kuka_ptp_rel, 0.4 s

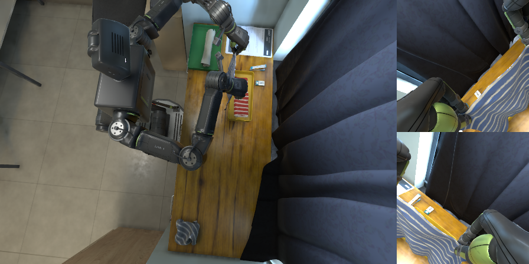R joints 100 20 -75 97 -110 87 -108, 503 24 1070, -3 16 -99, 99 14 0, 0, tips 15 41 125, 18 51 126, 4 48 125, -13 47 122, -27 49 110. L joints 102 53 -75 108 77 -85 42, 503 212 1072, 1 4 -100, -98 20 0, 0, tips 15 -39 125, 21 -50 126, 4 -47 125, -12 -47 122, -28 -49 109. Torso joints 354. Base. Camera 367 -360 1922, -2 20 -98, 100 8 0

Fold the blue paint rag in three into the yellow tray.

R: PTP_REL {A1 -1.29, A2 -0.90, A3 -1.13, A4 -5.73, A5 -1.17, A6 -2.81, A7 -4.00}
R: GRIP(0.3)
L: PTP_REL {A1 -2.04, A2 -2.41, A3 -0.86, A4 -4.72, A5 -2.17, A6 2.50, A7 -2.18}
